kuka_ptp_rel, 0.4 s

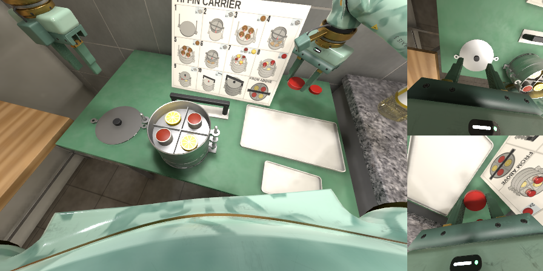R joints 85 60 -62 106 136 -135 -25, 483 -329 133, 1 -1 -100, 88 48 0, 48. L joints 122 50 -102 95 143 -115 60, 519 288 196, 0 0 -100, -36 -93 0, 52. Torso joints 271. Base. Camera 158 -5 436, 46 -4 -89, -8 -100 0

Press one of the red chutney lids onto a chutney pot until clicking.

R: PTP_REL {A1 9.41, A2 -4.88, A3 -7.38, A4 11.63, A5 7.06, A6 1.28, A7 17.99}
R: GRIP(33.8)
